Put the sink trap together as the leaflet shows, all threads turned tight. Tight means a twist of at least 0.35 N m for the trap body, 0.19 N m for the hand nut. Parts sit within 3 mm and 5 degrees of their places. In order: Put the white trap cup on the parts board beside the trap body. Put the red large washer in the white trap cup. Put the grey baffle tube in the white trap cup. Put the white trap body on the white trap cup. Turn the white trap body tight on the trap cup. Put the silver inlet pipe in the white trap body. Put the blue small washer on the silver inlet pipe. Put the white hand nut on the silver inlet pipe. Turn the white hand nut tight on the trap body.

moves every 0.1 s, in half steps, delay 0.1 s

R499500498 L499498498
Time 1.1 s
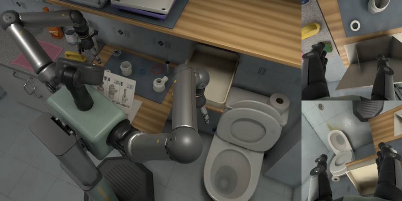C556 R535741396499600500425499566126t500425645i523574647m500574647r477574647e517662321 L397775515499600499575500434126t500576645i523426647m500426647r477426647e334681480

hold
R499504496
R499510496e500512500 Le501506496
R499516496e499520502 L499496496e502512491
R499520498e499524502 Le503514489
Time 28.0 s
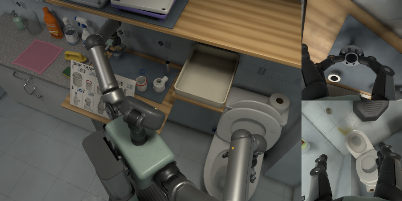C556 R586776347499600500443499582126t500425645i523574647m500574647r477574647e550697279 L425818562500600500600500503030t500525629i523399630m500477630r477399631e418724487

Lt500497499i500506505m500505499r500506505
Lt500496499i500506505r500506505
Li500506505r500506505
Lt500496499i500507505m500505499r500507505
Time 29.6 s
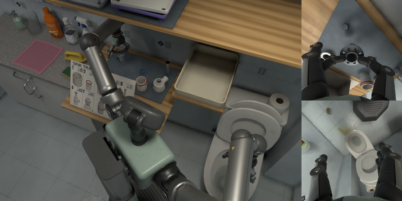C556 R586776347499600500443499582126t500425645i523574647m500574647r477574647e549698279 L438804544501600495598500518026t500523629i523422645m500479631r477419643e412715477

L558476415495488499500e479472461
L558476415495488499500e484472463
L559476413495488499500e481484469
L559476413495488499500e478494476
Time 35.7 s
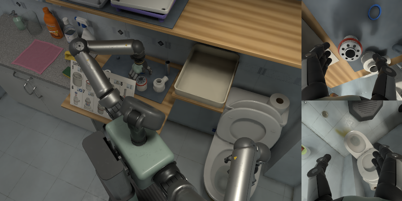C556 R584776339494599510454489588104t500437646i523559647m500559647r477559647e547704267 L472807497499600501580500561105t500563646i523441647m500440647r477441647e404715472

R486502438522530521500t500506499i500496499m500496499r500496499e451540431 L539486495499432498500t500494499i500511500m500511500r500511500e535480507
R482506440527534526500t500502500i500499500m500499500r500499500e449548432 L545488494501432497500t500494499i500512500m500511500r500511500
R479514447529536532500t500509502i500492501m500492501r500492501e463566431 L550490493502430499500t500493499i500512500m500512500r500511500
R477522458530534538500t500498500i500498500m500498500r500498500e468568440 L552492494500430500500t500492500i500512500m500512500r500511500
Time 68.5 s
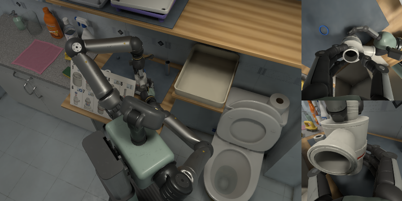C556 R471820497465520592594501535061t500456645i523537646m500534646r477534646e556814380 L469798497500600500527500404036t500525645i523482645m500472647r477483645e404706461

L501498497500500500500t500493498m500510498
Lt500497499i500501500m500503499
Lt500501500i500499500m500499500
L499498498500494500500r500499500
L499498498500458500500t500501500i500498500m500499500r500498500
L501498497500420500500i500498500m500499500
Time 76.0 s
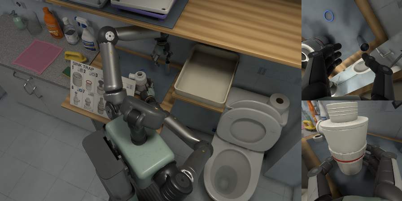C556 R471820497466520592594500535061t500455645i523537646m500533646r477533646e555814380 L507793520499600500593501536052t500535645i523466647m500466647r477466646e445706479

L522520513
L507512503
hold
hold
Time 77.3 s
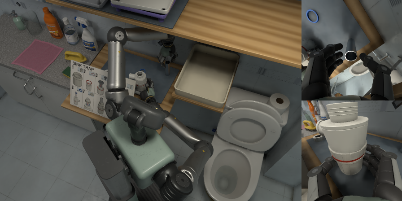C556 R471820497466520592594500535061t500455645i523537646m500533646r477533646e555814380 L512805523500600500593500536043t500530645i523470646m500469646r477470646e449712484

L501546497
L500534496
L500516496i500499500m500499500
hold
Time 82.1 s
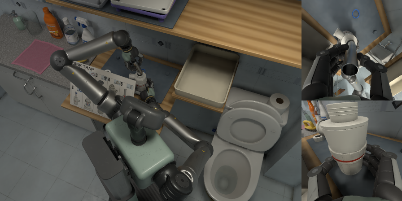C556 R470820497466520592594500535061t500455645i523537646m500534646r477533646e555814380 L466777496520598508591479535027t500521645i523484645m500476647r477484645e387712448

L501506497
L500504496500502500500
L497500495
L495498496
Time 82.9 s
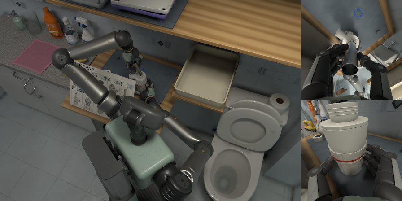C556 R470820497466520592594500535061t500455645i523537646m500533646r477533646e555814380 L466779496515599505593485535027t500521645i523484645m500476647r477484645e391709450

L513498502495500515500
L513498502495500515500
L510500501495500515500
L510502501495500515500
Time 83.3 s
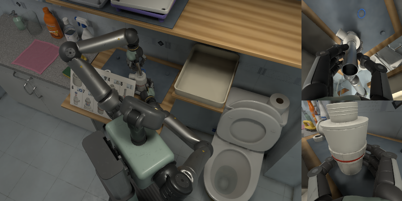C556 R471820497466520592594500535061t500455645i523537646m500533646r477533646e555814380 L468779497503600501594497535027t500521645i523484645m500476647r477484645e402702453

L507504500
L503508498499500503500
L498510497
L498510497
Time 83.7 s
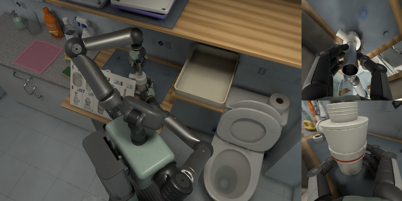C556 R470820497466520592594500535061t500455645i523537646m500534646r477533646e555814380 L469781497499600499594501535027t500521645i523484645m500476647r477484645e406700455

L501508497
L501508497
L501510497
L501510497
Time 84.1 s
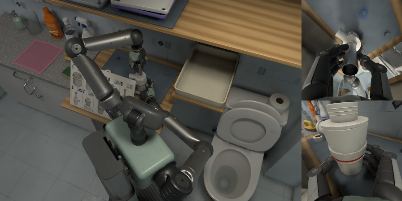C556 R471820497466520592594500535061t500455645i523537646m500533646r477533646e555814380 L469783497499600499594501535027t500521645i523484645m500476647r477484645e406702456

L500508496
L500508496
L501508497
L499510498
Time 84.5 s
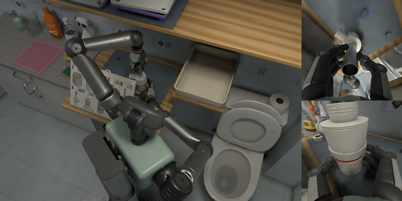C556 R471820497466520592594500535061t500455645i523537646m500533646r477533646e555814380 L469786497499600499594501535027t500521645i523484645m500476647r477484645e405703458

L499510498
L501508497
L501508497
L501508497
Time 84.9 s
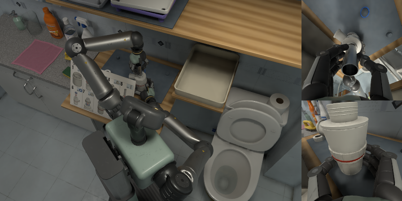C556 R471820497466520592594500535061t500455645i523537646m500533646r477533646e555814380 L469788497499600499594501535027t500521645i523484645m500476647r477484645e405704459

L500510496
L498510497
L499508498
L501508497
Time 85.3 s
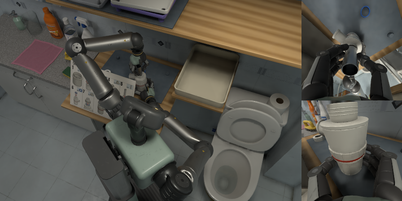C556 R470820497466520592594500535061t500455645i523537646m500533646r477533646e555814380 L469791497499600499594501535027t500521645i523484645m500476647r477484645e405705460

hold
hold
hold
L498498497t500497500i500496502m500508498r500496502
Lt500511504i500479505m500494502r500479505
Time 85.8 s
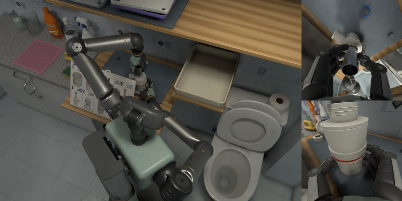C556 R471820497466520592594500535061t500455645i523537646m500533646r477533646e555814380 L470792497499600499594501535027t500521645i523484645m500476647r477484645e405705460

Lt500532506i500452503m500472504r500452503
Lt500545503i500428489m500460502r500428489
Lt500544497i500440485m500457497r500440485
Li500463485m500471495r500462485
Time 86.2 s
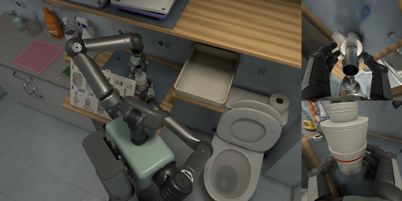C556 R471820497466520592594500535061t500455645i523537646m500533646r477533646e555814380 L469792497499600499594501535086t500551651i523429647m500448651r477429647e404705460

Lt500517495i500485491r500483490
Li500489491r500489492
Lt500506498i500491493r500492493
L501484497t500499499m500503500
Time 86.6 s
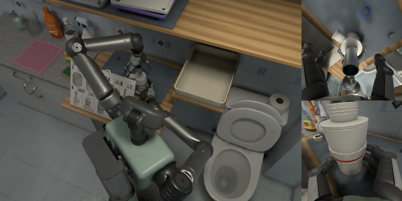C556 R471820497466520592594500535061t500455645i523537646m500533646r477533646e555814380 L469792497499600499594501535126t500574646i523403633m500426647r477401633e404705460

L501462497t500494499m500507500
L500442496t500491500m500510500r500499499
L500434496t500490499m500511499
L499444503t500491499m500511499
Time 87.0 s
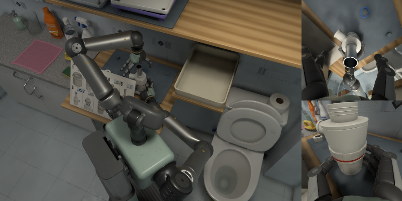C556 R471820497466520592594500535061t500455645i523537646m500533646r477533646e555814380 L469783497499600499594501535115t500567646i523397629m500435647r477398629e406701455

L498472513t500492500m500511500
L500506531t500494500m500511500
L499538548t500494500m500511500
L499560559t500493500m500511498
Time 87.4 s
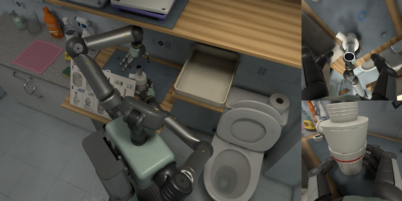C556 R471820497466520592594500535061t500455645i523537646m500533646r477533646e555814380 L470780502499600499594501535093t500559645i523397629m500448647r477398629e410700458

L500570566502500499500t500492499m500512493
L501574567t500492500m500512489
L499576568t500491499m500505493
L499578564t500491496m500504493
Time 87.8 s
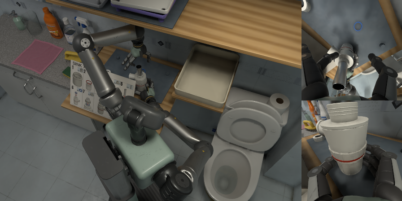C556 R470820497466520592594500535061t500455645i523537646m500533646r477533646e555814380 L470796517499600499594501535070t500551645i523397629m500463639r477398629e414707470

L499584559t500491493m500502495
L499588548t500491491
L501592532m500501498
L500584516503500498500t500496494
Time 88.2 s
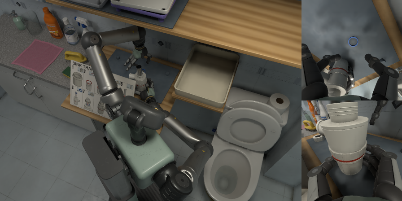C556 R471820497466520592594500535061t500455645i523537646m500533646r477533646e555814380 L470815529499600499594501535056t500540638i523397629m500466633r477398629e419716481

L500564504t500497495
L499540498t500498496
Lt500500502i500501501m500504499r500501501
Lt500502502i500500499m500501500r500499500
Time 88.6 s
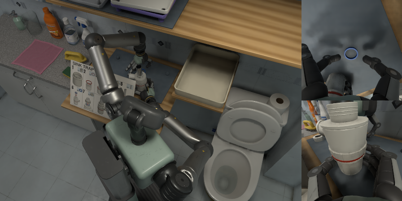C556 R471820497466520592594500535061t500455645i523537646m500533646r477533646e555814380 L470828530500600500594500535051t500535632i523397629m500466633r477398629e419721485

Lt500500501
Lt500499498i500499499m500498501
Lt500498497i500496497
L501498497t500499498i500496496m500499500
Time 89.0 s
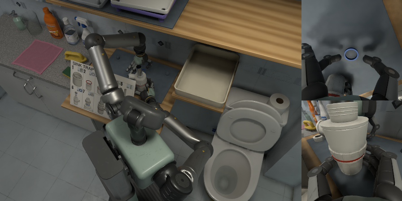C556 R471820497466520592594500535061t500455645i523537646m500533646r477533646e555814380 L470828530500600500594500535051t500536633i523400632m500467633r477398630e419721484

L500500496i500498498
L499502491
L498506489
L499508494
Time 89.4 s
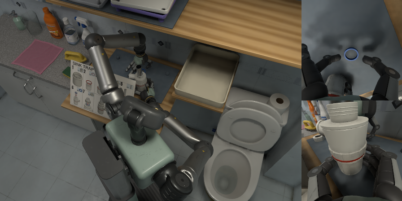C556 R471820497466520592594500535061t500455645i523537646m500533646r477533646e555814380 L470828530500600500594500535051t500535631i523397629m500467633r477399630e418721485

L500508496
L501508497
L501508497
L499508498
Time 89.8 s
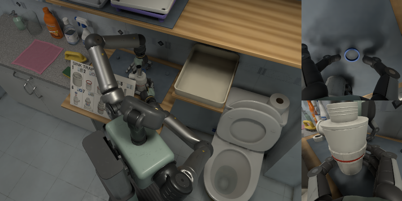C556 R471820497466520592594500535061t500455645i523537646m500533646r477533646e555814380 L470831529500600500594500535051t500535631i523397629m500467633r477399630e418723485

L499508498
L498508497
L499498498
hold
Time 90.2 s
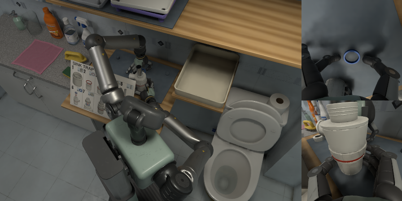C556 R471820497466520592594500535061t500455645i523537646m500534646r477533646e555814380 L470832529500600500594500535051t500535631i523397629m500467632r477399630e418723486

hold
L500498496
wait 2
Lt500500499m500501499r500499499
Lt500496498m500504498
Lt500493498m500508498
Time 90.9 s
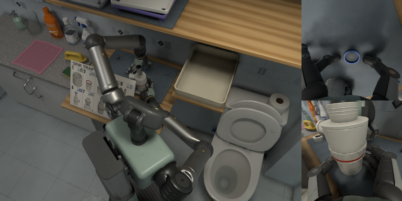C556 R471820497466520592594500535061t500455645i523537646m500533646r477533646e555814380 L470832529500600500594500535049t500534630i523397629m500468631r477399631e418723486

Lt500490499m500510499
Lt500490500m500505500
Lt500493500m500505500
Lt500498499i500501501m500502499
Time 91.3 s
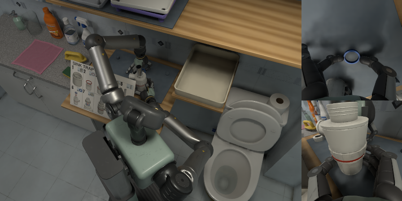C556 R471820497466520592594500535061t500455645i523537646m500533646r477533646e555814380 L470832529500600500594500535035t500526630i523397629m500474631r477399631e418723486

Rt500533493m500485498 Lt500498498i500505504m500507497r500501501
Li500506505r500504504
Li500506505r500506505
L499500498i500506505r500507505
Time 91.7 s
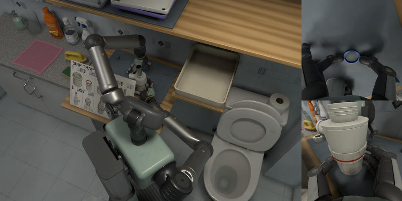C556 R470820497466520592594500535061t500455645i523537646m500534646r477533646e555814380 L470832529500600500594500535034t500527629i523402633m500475630r477402633e418723486

Lt500497499i500506505m500504499r500506504
hold
Li500507505r500507505
Li500505503
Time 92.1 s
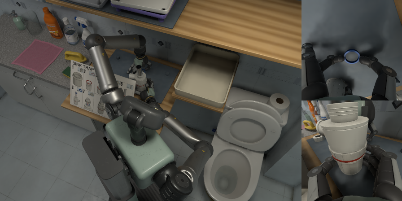C556 R470820497466520592594500535061t500455645i523537646m500534646r477533646e555814380 L469832529500600500594501535034t500527629i523404635m500476630r477405635e419723486

hold
Lt500496499i500506504m500505499r500507504
L499498498500500500500
L501490497
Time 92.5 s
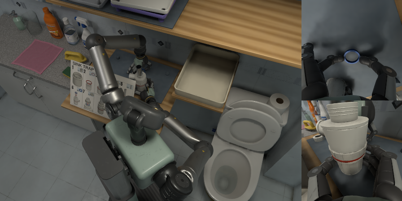C556 R470820497466520592594500535061t500455645i523537646m500534646r477533646e555814380 L469832529498600499593502535033t500526629i523407637m500476630r477407637e420723486

L503480498502500496500i500507504r500507504
L504458491500500496500i500506503r500506504
L500436481495500496500i500505503r500505503
L499416475492500495500i500505503r500505503
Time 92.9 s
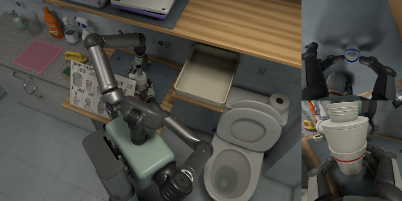C556 R470820497466520592594500535061t500455645i523537646m500534646r477533646e555814380 L470824528501600498593500535033t500526629i523414641m500476630r477415641e417719483

Rt500532493i500482497m500485498r500486498 L498406471491500496500
L498400466491500496500
L500396465489500497500
L499398463488500496500
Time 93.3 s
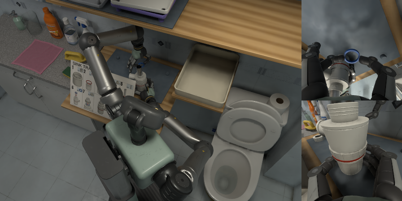C556 R470820497466520592594500535061t500456645i523537646m500534647r477534646e555814380 L469803521503600491593500536033t500526629i523418643m500476630r477418643e415710474

Rt500530494r500485497 L500400465488500496500
L498406459491502496500
L499412452491502496500
L497436441489500497500
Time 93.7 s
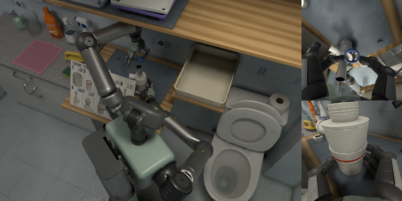C556 R470820497466520592594500535061t500456645i523537646m500534647r477534646e555814380 L469783513506599484594500535033t500526629i523418643m500476630r477418643e415701464

L497460434489500497500
L498482436491500496500
Rt500529494i500482497m500486497r500486497 L498494443
L498500462
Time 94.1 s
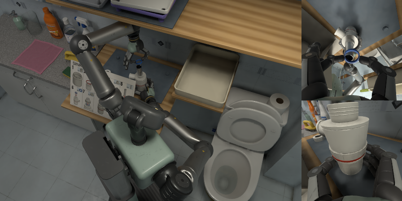C556 R470820497466520592594500535061t500456645i523537646m500534647r477534646e555814380 L469778500508597478594500535033t500526629i523418643m500476630r477418643e409701459

hold
hold
hold
hold
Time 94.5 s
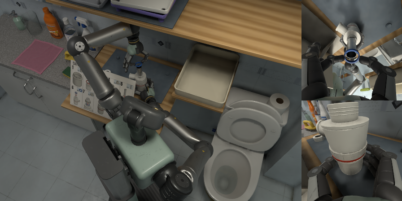C556 R470820497466520592594500535061t500456645i523537646m500534646r477534646e555814380 L469778498508597478594500535033t500526629i523418643m500476630r477418643e408701458

hold
L500498496
L499502494
L499506494498500501500
L499506494
L500504496
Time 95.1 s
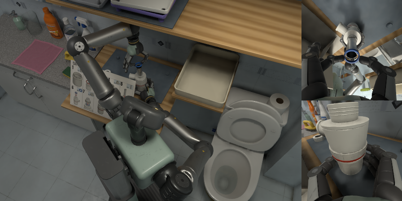C556 R470820497466520592594500535061t500456645i523537646m500534646r477534646e555814380 L469779498508597477594501535033t500526629i523418643m500476630r477418643e408702459

L500500493
L502498492503500501500
L501498490505500501500
L503500489509500504500
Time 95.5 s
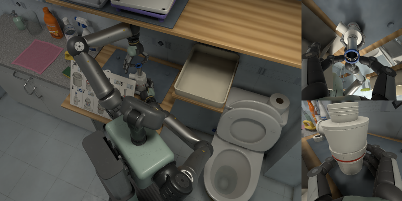C556 R470820497466520592594500535061t500456645i523537646m500534646r477534646e555814380 L469779497507597478594501535033t500526629i523418643m500476630r477418643e407702458

L504500491516500507500
L502500492521500508500
L500502493524500509500
L499504494524500509500
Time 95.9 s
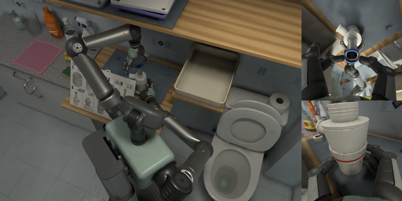C556 R471820497466520592594500535061t500456645i523537646m500534646r477534646e555814380 L469780496503600491594501535033t500526629i523418643m500476630r477418643e406701456

L500506496515500505500
L501508497
L499510498
L499510498
